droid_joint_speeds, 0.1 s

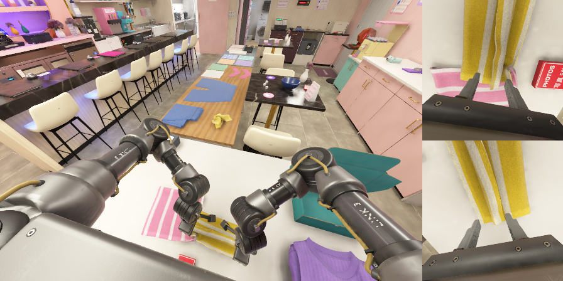R joints 73 -4 -128 120 -66 -33 -48, 251 -67 42, 0 0 -100, 99 -14 0, 55. L joints 73 13 -126 125 -65 -36 102, 281 144 47, 0 0 -100, -99 13 0, 54. Torso joints 836. Base. Head 15 45. Camera 129 21 755, 68 18 -71, 26 -97 0

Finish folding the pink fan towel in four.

[0.22, -0.09, 0.07, 0.26, -0.08, 0.12, 0.31, 0.50, 0.20, -0.05, 0.06, 0.25, -0.14, 0.12, 0.30, 0.51, -0.001, 0.000, 0.000, 0.00, 0.00, 0.00]
